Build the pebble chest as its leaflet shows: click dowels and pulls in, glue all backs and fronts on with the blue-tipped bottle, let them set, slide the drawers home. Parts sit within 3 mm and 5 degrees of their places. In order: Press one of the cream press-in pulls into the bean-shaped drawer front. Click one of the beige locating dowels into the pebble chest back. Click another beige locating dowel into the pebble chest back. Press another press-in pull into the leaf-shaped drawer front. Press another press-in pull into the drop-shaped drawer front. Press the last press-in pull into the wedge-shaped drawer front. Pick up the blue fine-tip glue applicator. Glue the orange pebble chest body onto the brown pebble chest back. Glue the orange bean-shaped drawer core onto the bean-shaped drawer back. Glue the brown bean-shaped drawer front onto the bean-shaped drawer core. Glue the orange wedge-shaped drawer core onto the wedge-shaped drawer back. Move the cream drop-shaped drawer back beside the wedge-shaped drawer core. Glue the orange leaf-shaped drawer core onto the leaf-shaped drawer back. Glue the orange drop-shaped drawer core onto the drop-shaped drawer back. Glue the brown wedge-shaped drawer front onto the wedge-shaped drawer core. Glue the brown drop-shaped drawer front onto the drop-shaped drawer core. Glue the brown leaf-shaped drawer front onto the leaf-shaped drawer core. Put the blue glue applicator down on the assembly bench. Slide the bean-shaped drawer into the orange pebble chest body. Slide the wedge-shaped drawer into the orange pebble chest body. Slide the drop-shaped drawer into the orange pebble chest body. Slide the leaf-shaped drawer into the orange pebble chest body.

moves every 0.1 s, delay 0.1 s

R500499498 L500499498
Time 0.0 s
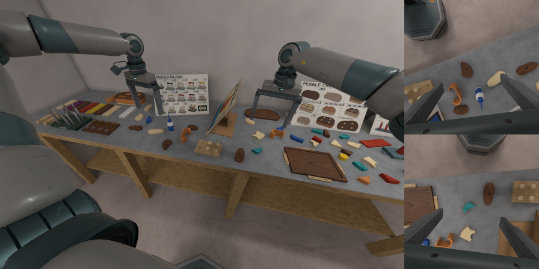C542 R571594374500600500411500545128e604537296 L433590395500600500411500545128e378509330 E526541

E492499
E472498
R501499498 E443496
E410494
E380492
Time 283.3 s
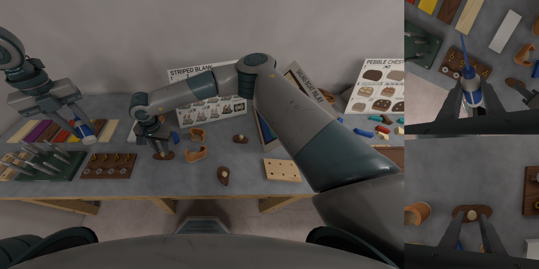C552 R451641331500600500402500519036e533554339 L394596327501600500580499560037e334546269 E500552

hold
hold
hold
R501500499500500500464
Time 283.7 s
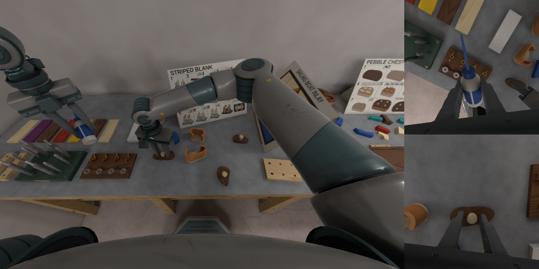C552 R451644331500600500402500519036e533555339 L394596327501600500580499560037e334546269 E500552

hold
R501499499
hold
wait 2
R501487499
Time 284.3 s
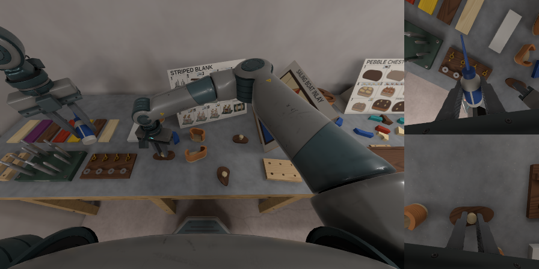C552 R451644331500600500402500519020e533555339 L394596327501600500580499560037e334546269 E500552

R503474500500501500500
R511457505500505500500
R524447512500511500500 L503499498
R541446523500519500500 L513500498
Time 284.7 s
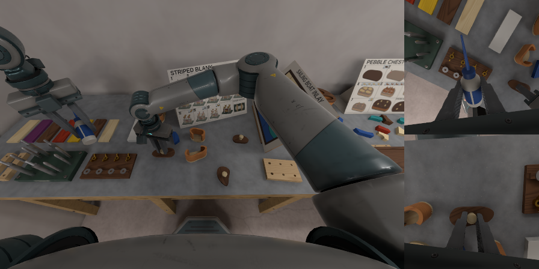C552 R453633332500600500403500523020e537549340 L395596327501600500580499560037e334546269 E500552

R555452531500526500500e555466504 L526503497
R566462538500531500500 L545506497e512492531
R571470541500534500500 L560509496
R573479542499535500500 L572511495
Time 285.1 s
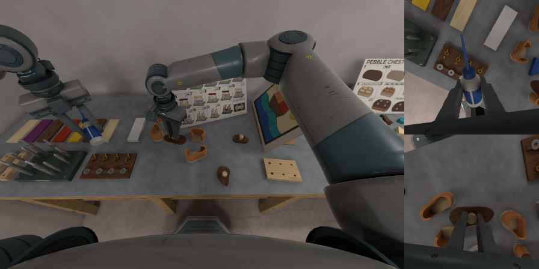C552 R469621342499600500412499547020e551540341 L403598326501600500580500560037e336545274 E500552

R575485543500536499500 L578512494500500500500
R575492543500536499500 L581513493
R576495544500537499500 L582513493
R576498544500537500500 L583514493e557492572
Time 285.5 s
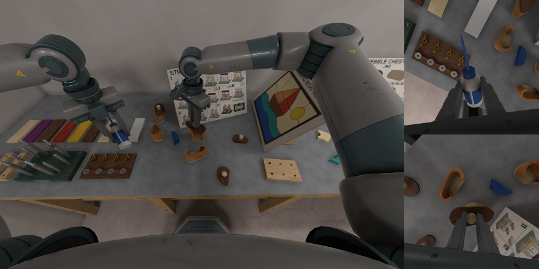C553 R491616355500600500437500578020e572537339 L426602324500600500580500560037e345541293 E500552

R576498544500537500500 L583513493
R575499543501536500500e549500485 L584514493
R573499541501535499500e543501485 L584514493
R565499537501531499500e536501486 L583514493
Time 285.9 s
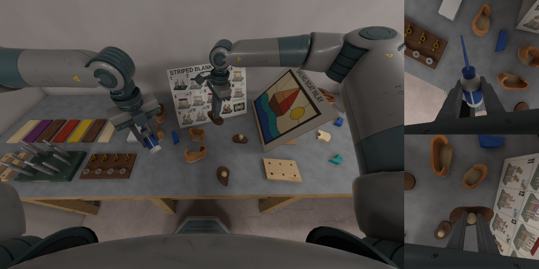C553 R515616369499600500473500596020e590537334 L452606322500600500580500560037e364538315 E500552

R556499531500526499500e527502489 L583513494
R542499523500520500500 L580513494
R529499515500514500500 L577513494
R516499508 L567511494
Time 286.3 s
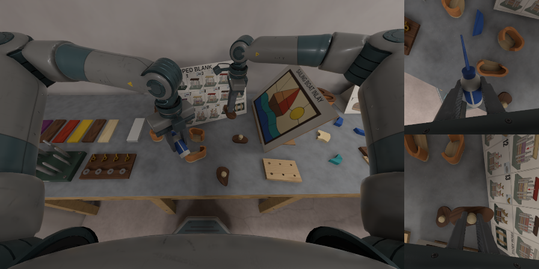C553 R532616379499600499501501600020e600537330 L477611320500600500580500560037e391538332 E500552

L555509495501500500500
R502498501501501499500 L541506496
L530505497
L518502498
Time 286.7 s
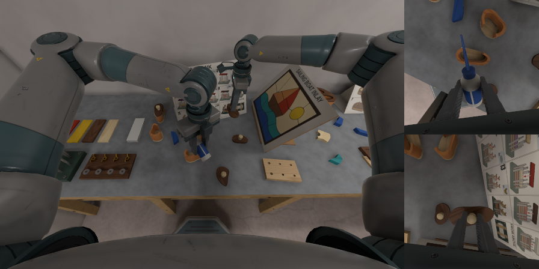C553 R535616380500600500506500600020e602537329 L495614319499600500580501560037e412540340 E500552

L509501498500500499500
hold
hold
hold
